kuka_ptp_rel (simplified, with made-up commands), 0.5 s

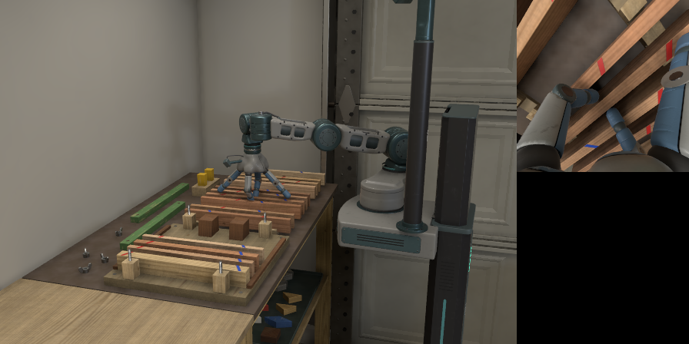R joints 97 -128 72 18 73 90 43, 502 21 56, 0 -1 -100, 8 -100 1, 24, tips 0 -22 158, 124 0 138, 0 22 157, -124 0 138. Torso joints 584. Base. Camera -253 1741 679, 38 -88 -27, -92 -39 -1

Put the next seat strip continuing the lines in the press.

PTP_REL {A1 0.07, A2 -0.10, A3 0.30, A4 -0.30, A5 0.08, A6 0.00, A7 -0.06}
GRIP(15.0)
SET_thumb({thumb_x 0.0, thumb_y 5.3, thumb_z -0.1})
SET_middle({middle_x 0.0, middle_y -4.2, middle_z -0.8})
